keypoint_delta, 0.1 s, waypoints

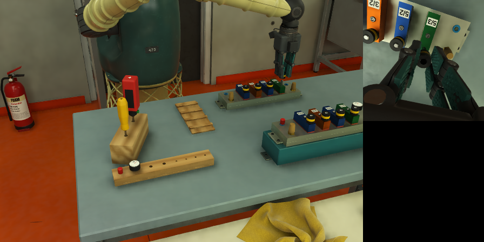R 374 557 1261, 0 100 0, 96 0 27, 19. Base. Camera 677, -1 52 85, 100 2 0

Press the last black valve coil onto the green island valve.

R499523498520499506483499496 B500500500
